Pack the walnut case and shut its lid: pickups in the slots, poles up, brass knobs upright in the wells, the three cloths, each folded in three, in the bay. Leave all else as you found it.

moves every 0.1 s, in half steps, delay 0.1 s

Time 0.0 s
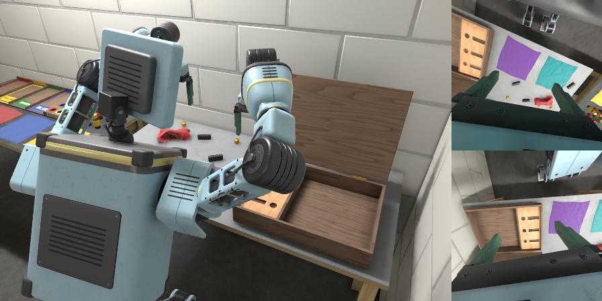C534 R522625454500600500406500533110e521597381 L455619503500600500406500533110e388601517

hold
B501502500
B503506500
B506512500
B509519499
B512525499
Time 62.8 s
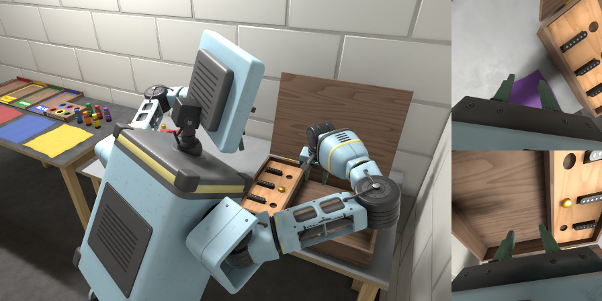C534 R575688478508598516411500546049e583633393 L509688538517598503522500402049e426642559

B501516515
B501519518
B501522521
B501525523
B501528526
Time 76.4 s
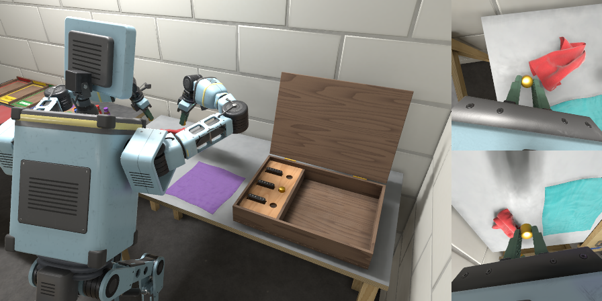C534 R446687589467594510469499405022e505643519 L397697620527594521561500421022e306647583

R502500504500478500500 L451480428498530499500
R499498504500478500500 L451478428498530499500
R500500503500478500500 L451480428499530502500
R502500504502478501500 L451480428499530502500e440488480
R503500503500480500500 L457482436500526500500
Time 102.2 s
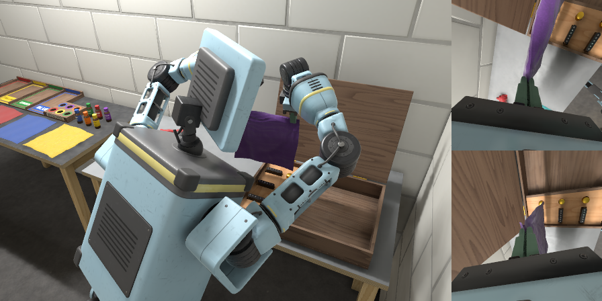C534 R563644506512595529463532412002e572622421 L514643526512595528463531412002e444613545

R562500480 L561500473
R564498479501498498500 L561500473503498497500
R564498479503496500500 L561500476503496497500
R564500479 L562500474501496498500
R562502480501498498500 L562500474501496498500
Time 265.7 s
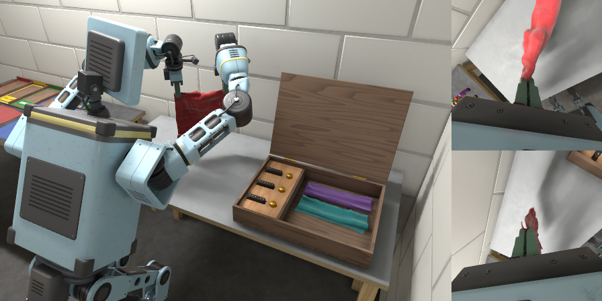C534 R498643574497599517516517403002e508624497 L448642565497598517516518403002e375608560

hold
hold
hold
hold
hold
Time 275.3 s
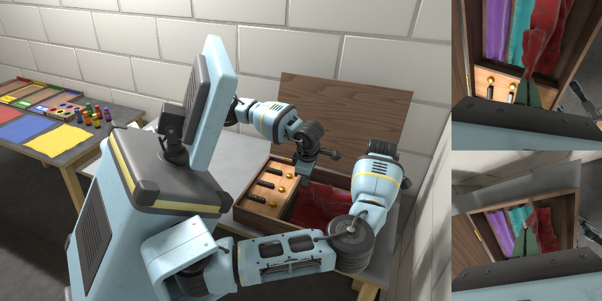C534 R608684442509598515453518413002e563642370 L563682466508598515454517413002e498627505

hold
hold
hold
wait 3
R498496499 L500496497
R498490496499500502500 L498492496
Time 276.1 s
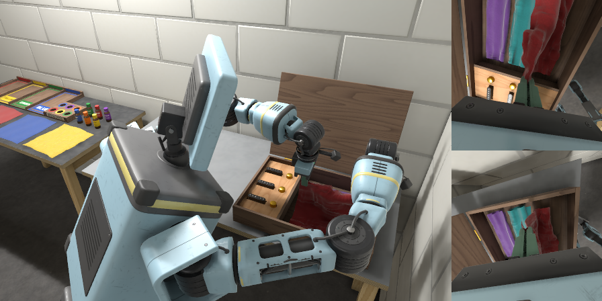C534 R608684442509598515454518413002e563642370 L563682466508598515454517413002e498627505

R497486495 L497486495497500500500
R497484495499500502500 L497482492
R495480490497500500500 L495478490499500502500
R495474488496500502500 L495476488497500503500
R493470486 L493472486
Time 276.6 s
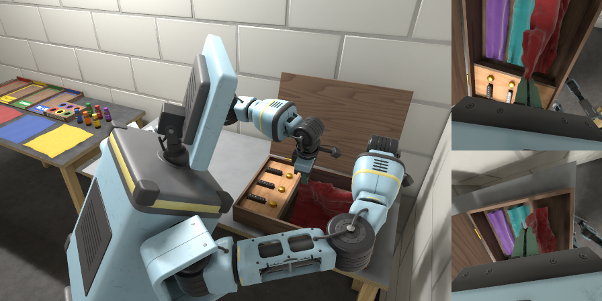C534 R607679440508599514454516413002e562640369 L562677464507599514454516413002e497625504

R492468485497500503500 L492468485496502502500
R492466482496500502500 L492464485496502502500
R492464482495502503500 L492464485496500502500
R490464484495502503500 L492466482496500502500
R490464484496500502500 L490464481496500502500
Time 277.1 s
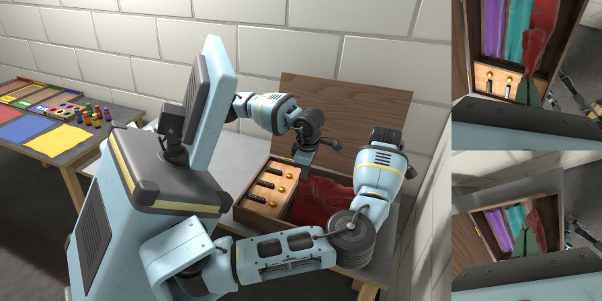C534 R605670436505599510453511413002e562635368 L560668460506599510453512413002e497621502

R492466482496500502500e494474495 L490464481495500503500
R491464479495500503500 L490464481495500503500e495480485
R490464481495500503500 L490464481495500503500
R489464480495500503500 L490464481496500502500
R490464481495500503500 L490466481496500502500
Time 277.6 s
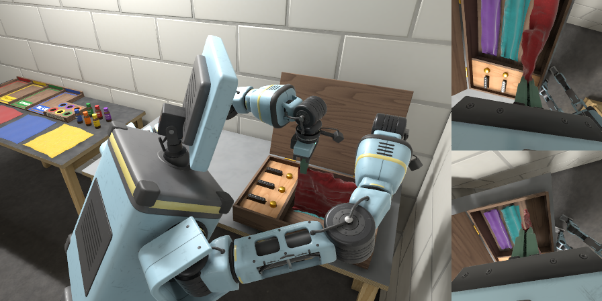C534 R602660431503600506453507412002e560629367 L557658454503600506453507412002e495617498

R490466481495500503500e491476495 L490466481495500503500
R489468480495500503500e488470489 L489468480495500503500
R488472477495500503500e491476489 L487472478495500503500
R487480473495500503500e493484483 L487480473495500503500
R485488468494500500500e495486475 L485488468495500503500
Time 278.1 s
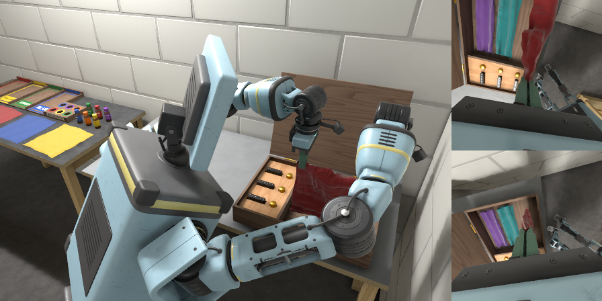C534 R599652425500600502453502412002e558623364 L554650449501600501453501412002e495614494

R482496466493500502500e492486467 L481494464495500503500
R479498463495500503500e493490465 L481498464495500503500
R479500463495500503500 L482500463495500503500
R482500463495500503500 L482502463495500503500
R483502464495500503500 L482504466496500502500
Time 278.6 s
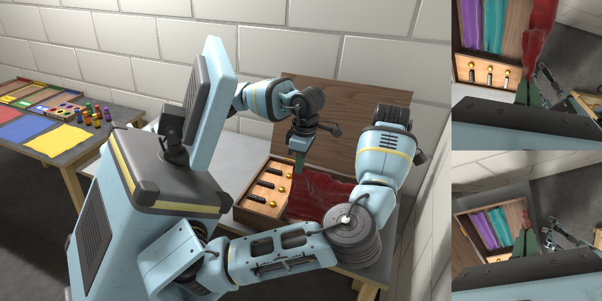C534 R594651416498600497453496412002e557622355 L549649439498600497453496412002e495613491

R485508468495500503500 L482508469496502502500
R487516478 L488516477496500502500
R493524486 L493524486
R497528495499500502500 L497528495
R500528497 L498528499
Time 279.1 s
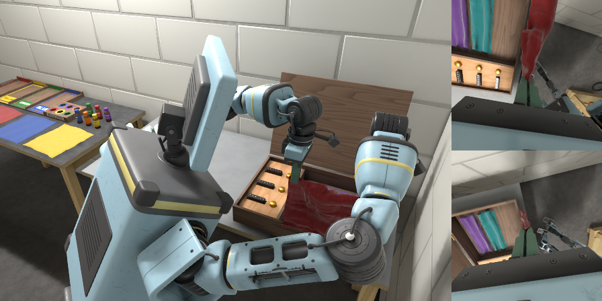C534 R591654410497600494453493412002e557625349 L546653433497600494453493412002e496615492

R498526499 L500524500
R498522499 L500520500
R500516500 L500516500
R500510500e498498496 L500512500
R500506500 L500506500
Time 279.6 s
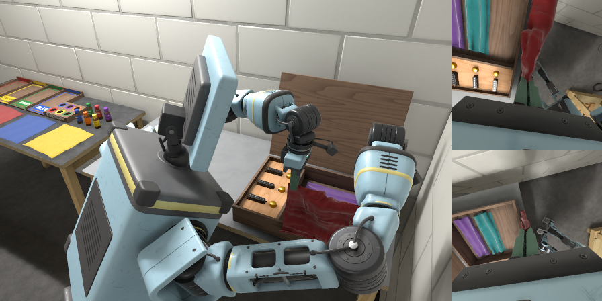C534 R590660409496600494453493412002e557627348 L546658433497600494453493412002e497617493

hold
hold
hold
hold
hold
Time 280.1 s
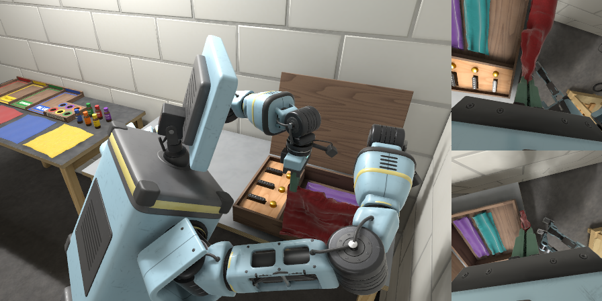C534 R590661409496600494453493412002e557626348 L546659433497600494453493412002e497617493

hold
hold
R502502504 L503502503
R505502510501500498500 L505504510501500498500
R508504515504500498500 L508506515
R510506519504502498500 L510506519504502498500
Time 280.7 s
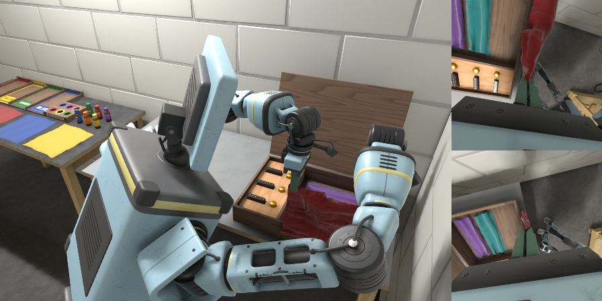C534 R591661411497600495453494412002e557627349 L547660435498600495453494412002e497618494

R512508523504502498500 L513508525504502498500
R515510529505500497500 L515510529505500497500
R518512534507500495500 L516512533505500497500
R518512537507500495500 L518512534505500497500
R520512538508500497500 L521512537507500495500
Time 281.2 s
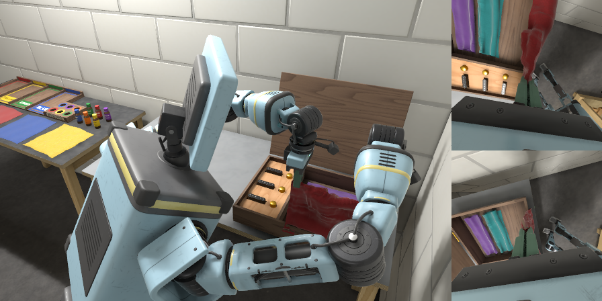C534 R596664419500600500453500412002e559628354 L551662442500600500452500412002e497619497

R520514538508500497500 L520514538508500497500
R519516536507500495500 L518516537508500497500
R518518534507500495500e503502521 L518520534505500497500
R516524533505500497500 L518522531505500497500
R516526530505500497500 L516526530505500497500
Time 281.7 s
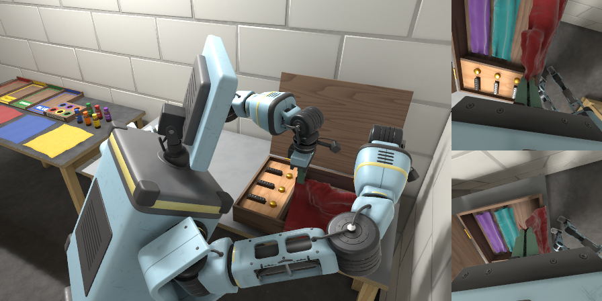C534 R601669429504600506453507412002e560630361 L556667452503600506453507412002e497621500

R516528530507500498500 L516528530505500497500
R516526530507502498500 L516528530505500497500
R516528530505502497500 L515528529505500497500
R515528529505500497500 L515528529505500497500
R512530526505500497500 L512532526505500497500
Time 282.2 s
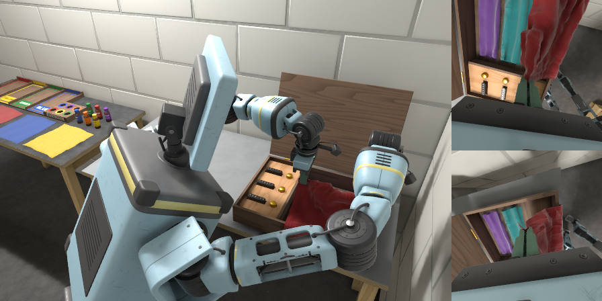C534 R605677437506599511453513413002e561634366 L560675460506599511453512413002e497624503

R511532520 L511534520504500498500
R510536519504500498500 L511536518504500498500
R508538518 L511538518504500498500
R510538516503500497500 L508538518
R511536518503500497500e501512511 L508536518501500498500
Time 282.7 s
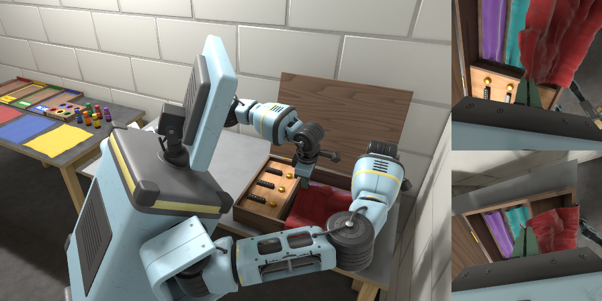C534 R608686442508599514453516413002e562640369 L563685465508599514453516413002e498629505

R510534522 L510534519501500498500
R512530526 L512530523
R513524525 L513524527
R513518525 L513520525501500498500
R511514520 L511514520
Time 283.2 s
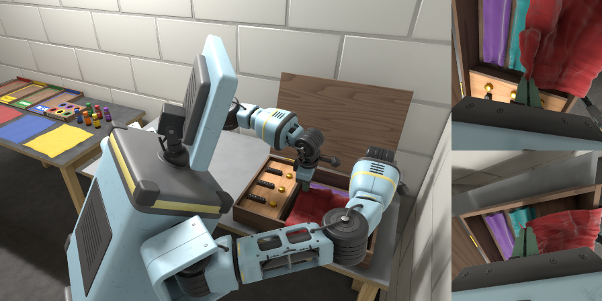C534 R611694448508599515453517413002e562643377 L567692471508599515453517413002e499633508

R510512516 L510512516
R508510515 L507508514
R506508511 L505506510
L503504505
hold
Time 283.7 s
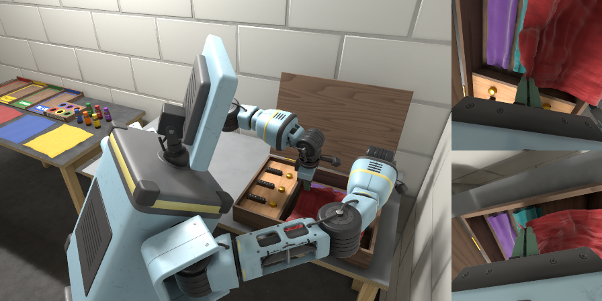C534 R613696451508599515453517413002e561645382 L568694475509598515453517413002e499635508

hold
hold
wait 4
R503504505503500500500 L503502505502500501500
R505508512504500498500 L505506512503500500500
R507510517504500498500 L507510517504500498500
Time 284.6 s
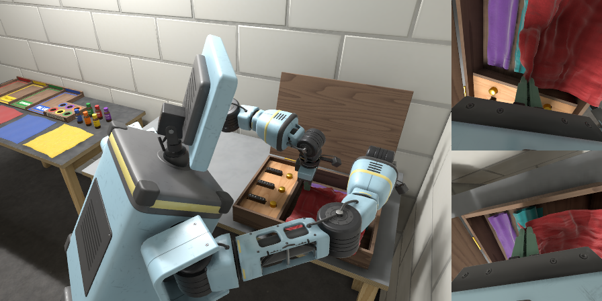C534 R614697452509598516453518413002e561645383 L569695476509598516453518413002e499635508

R510510519505500497500 L510512519505500497500
R509512521507500498500 L510512519507500498500
R510514519507500498500 L508510518507500498500
R508512518505500497500 L507510517
R507508514 L507508514504500498500
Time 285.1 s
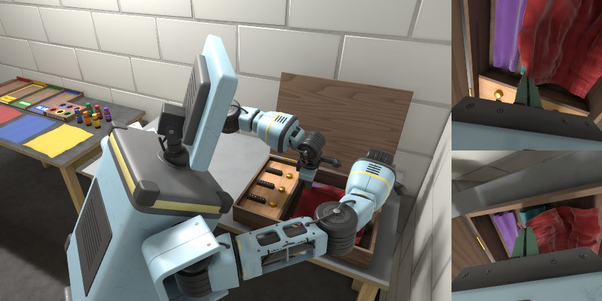C534 R616700457510597521454523414002e561648386 L571698480510597520454523414002e499636508

R503504508 L503504508
hold
hold
L500500500
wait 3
R498494499 L498496499
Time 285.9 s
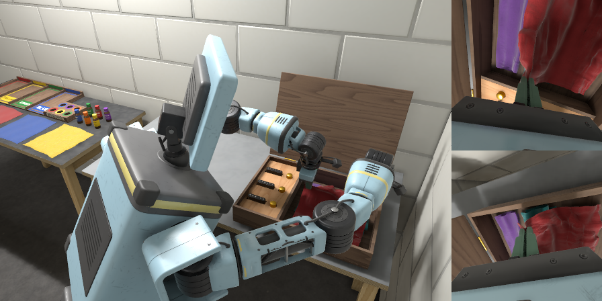C534 R617701458511597521454524415002e560648388 L572699481511597522454524415002e499637508

R498488496 L498490496497500500500
R497480492 L497480492
R495476488499500502500 L494476489497500500500
R492476482496500502500 L492476485497500500500
R489478480496500502500 L490478481496500502500
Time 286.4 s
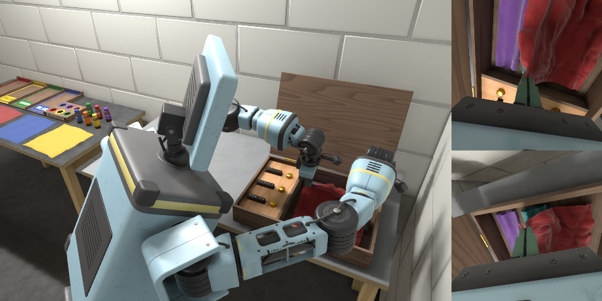C534 R615696456511597520454523414002e561646385 L570694479511598519454522414002e499635509

R487480478496500502500e503480476 L488480477496500502500e495482496
R487482475496500502500 L487482475496500502500
R487484473496500502500 L487482475496500502500
R488484474496500505500 L487484475496500502500
R487486473496500505500 L487488473497500503500
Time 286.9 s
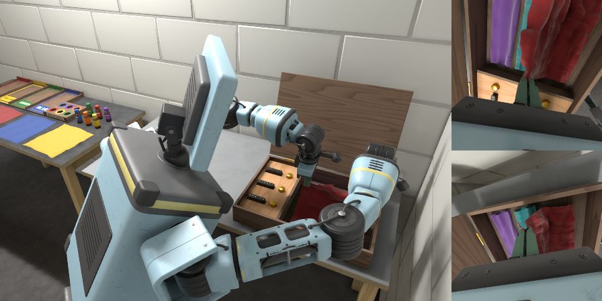C534 R612691449509598516453519413002e562642378 L567689473509598515454518413002e498631508

R484490473496500502500 L485490471497500503500
R485494471496500502500 L485492471496500502500
R485494474 L487494475496500502500
R490496481499500502500 L490496481
R493498486497500500500 L493498486499500502500
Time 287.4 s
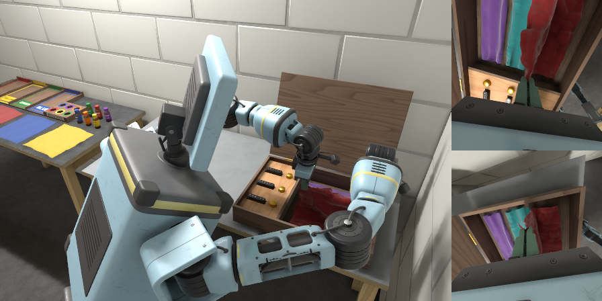C534 R608689442507599514453515413002e562641370 L563687466507599513453514413002e498630506

L495498493
R498500499 L498500499
hold
hold
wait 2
R498502496499500502500 L498504496499500502500
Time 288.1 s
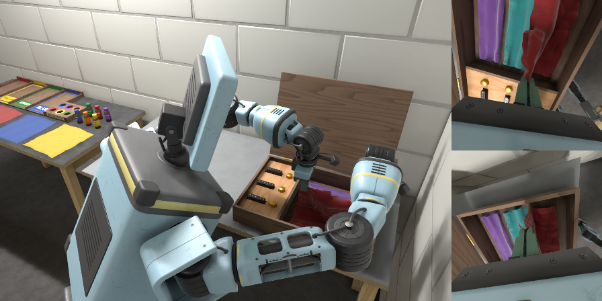C534 R608689441507599513453514413002e562640370 L563687465507599512453514413002e498630506

R497508492 L497508492
R495514488497500503500 L493512486497500500500
R492516482496500502500 L490516484496500502500
R490518481496500502500 L490520481495500503500
R489522480495500503500e502500483 L490522478495502503500
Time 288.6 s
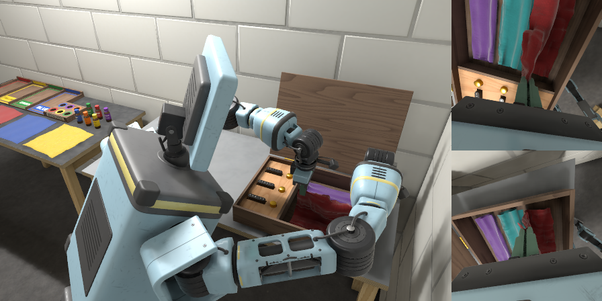C534 R606692438505599510453511412002e563642367 L561690461505599509453510412002e499632506

R487524478495500503500 L488522477495502503500
R490520478495500503500 L488520477496500502500
R488520477495500503500 L488520477496500502500
R488520477495500503500 L488522477495500503500
R488522477 L487522478495500503500
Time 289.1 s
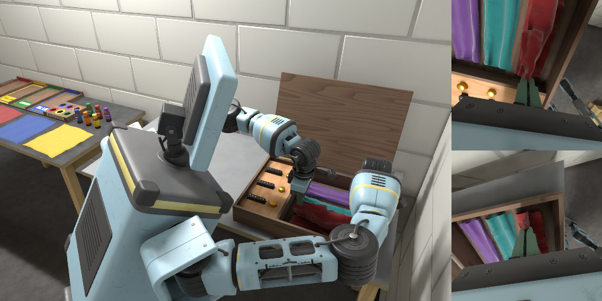C534 R602698432502600505453506412002e563643362 L558696455503600505453505412002e500635505

R487522478497500503500 L487520478496500502500
R488520477495500503500 L488520477496500502500
R490520478495500503500 L488520477496500502500
R489518480496500502500 L489518480496500502500
R490516481496500502500 L492516482496500502500
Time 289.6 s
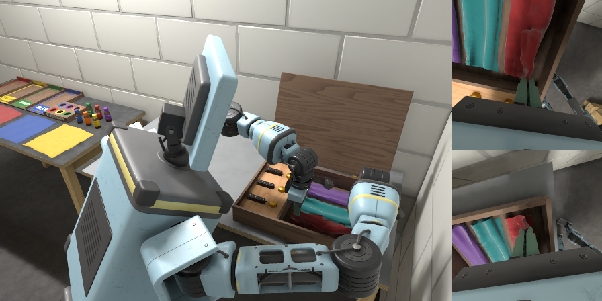C534 R599704426500600501453501412002e563645357 L554702449501600501453502412002e501638504

R492512485 L493512486
R495510490 L495510490499500502500
L497506495499500502500
hold
R500500500
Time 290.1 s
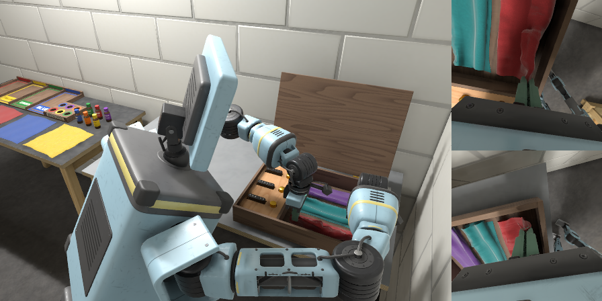C534 R598706423500600500453500412002e563646355 L553704447500600500453500412002e501640504

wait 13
R500504500 L500504500
R502510501 L502510501
R500518503 L500518503
R502522504 L502522504
R503520508501500498500 L503522508503500497500
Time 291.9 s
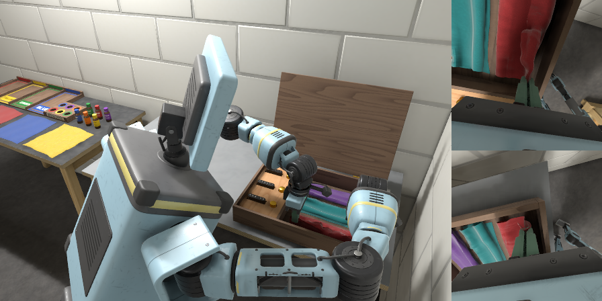C534 R598709424500600500453500412002e563648356 L554707447500600500453500412002e502641504

R507518514505500497500 L505520512505500497500
R510516516508502497500 L508518515508500497500
R511512518510502495500e502504504 L511514518510500495500
R510510519510500495500e500498503 L511512520510500495500
R509510521510500495500e500504503 L510510522510500495500
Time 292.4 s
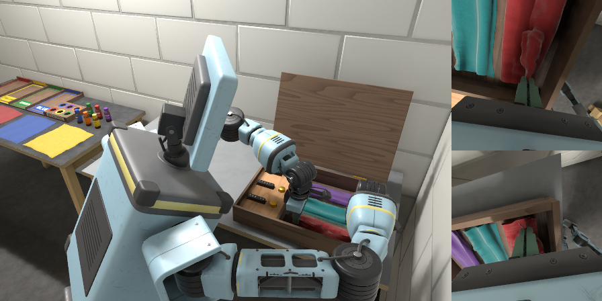C534 R601713428503600507453508412002e563650357 L556712452504600507453508412002e502642504

R510510522510500495500 L510508522510500495500
R512510523511500494500 L511508520510500495500
R512506523511500494500 L513506522510500495500
R512504523510500495500 L512506523511500494500
R511504520510500495500 L512504523511500494500
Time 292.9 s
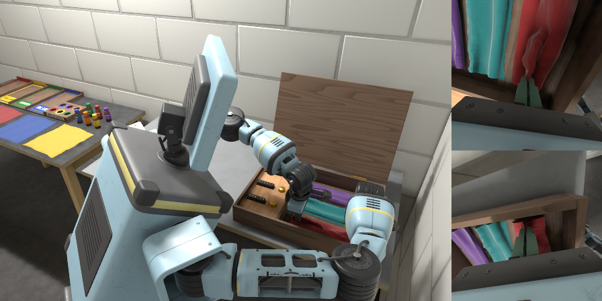C534 R604715434509598516453518413002e563652358 L559714458509598516454518413002e502642503

R511506518510500495500 L510504519508500497500
R508504512 L508504515505500497500
R505502510504500498500 L505502510505500497500
L503500505
R502500501 L502500501
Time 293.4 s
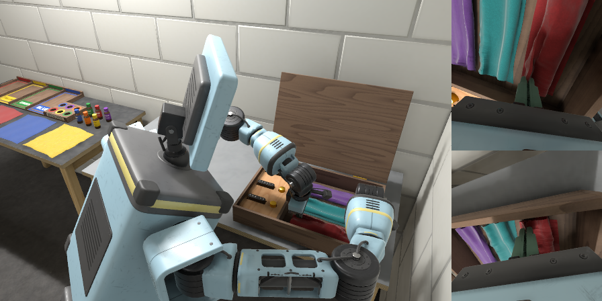C534 R605716438511597521454524414002e563653359 L561714461512597521454524415002e502641503

hold
hold
hold
R499496502501500498500 L499496502
R500494503 L500494503
R502488504504500498500 L502488504501500498500
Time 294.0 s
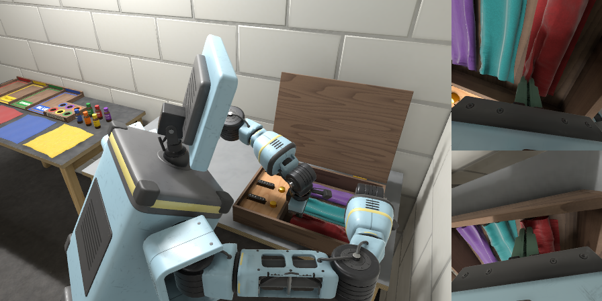C534 R606715438512597521454524414002e563653359 L561714461512597521454524415002e502641503

R502486504 L503486505504500498500
R502484504504500498500 L502486504504500498500
R502488504 L502490501
R502498501501500498500 L500498500503500500500
R500506497501500498500 L498506499
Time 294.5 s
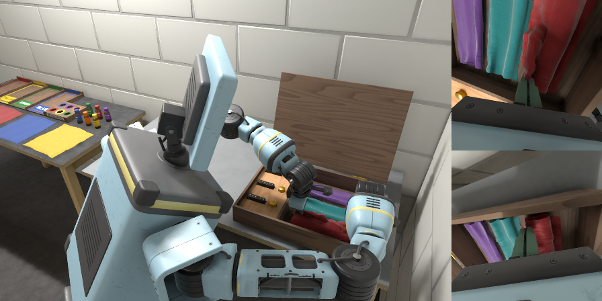C534 R606712439513596524455527415002e563652358 L561711462513596524454527415002e502639502

R497512495 L498512496
R495514493 L497514492
R495514490 L495514490
R496512489 L494510489
R495508490 L495508490
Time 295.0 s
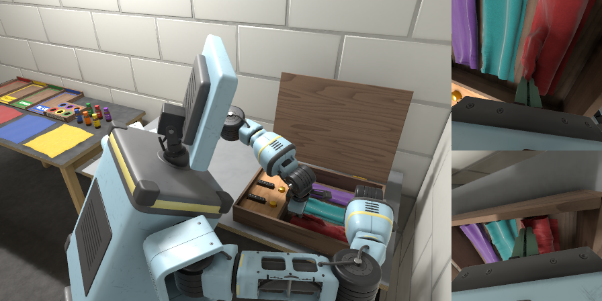C534 R605716437513596524455528415002e563654355 L560714460513596524455527415002e502641501

R497506495 L498506493
hold
L500500500
hold
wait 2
R500500503500500500510 L502500504498500499510
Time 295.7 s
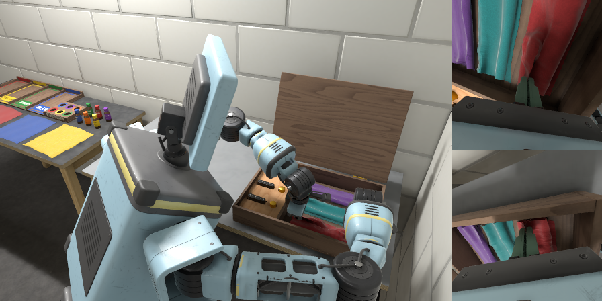C534 R605717436513596524455528415002e563654354 L560715459513596524454527415002e502641501

R503498505500502500514 L503500505498500499514
R503498508 L505498507
R505498507 L505498507
hold
R502500501
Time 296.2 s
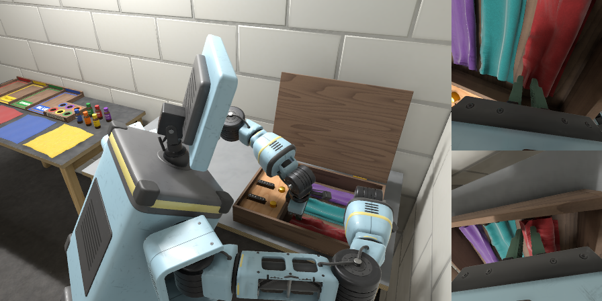C534 R605716438513596524454528416016e563654356 L561715461513596524455527415016e502641502

hold
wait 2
R500490500e500498500 L499488502e498486496
R500478500e500482500 L500478503
R500470500 L502470501501500498500
R500468503500498500500 L500470503
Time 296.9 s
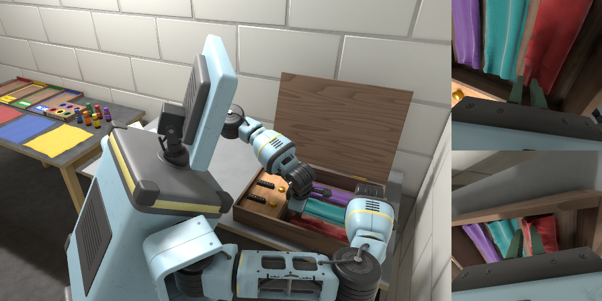C534 R606712438514596524454528416016e563652356 L561711461514596524455528415016e502638502

R500472503 L502470501502500501500
R502474501 L502474501
R500484500 L500484500
hold
hold
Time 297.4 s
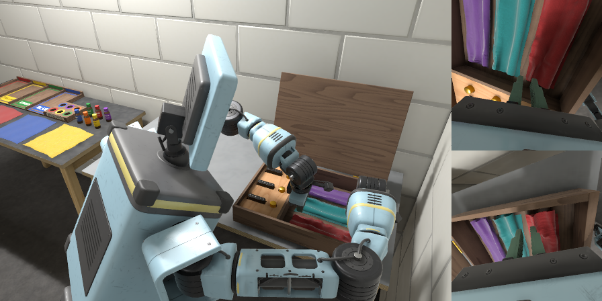C534 R606707438513596524455528415016e563650356 L561705462513596525454528415016e501635502

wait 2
R503502508 L505502507
R507502517 L510502516
R511504530 L516504527
R514504539 L522506535
R514506544 L524506539
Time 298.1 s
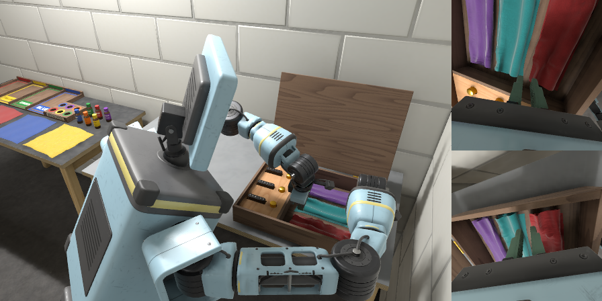C534 R607708443513596524455528415016e563651363 L564706466513596525454528415016e501636503

R516506543 L522506538
R516506543 L522506538
R516506543 L522508538
R514510539 L521512534
R512518532 L518518529
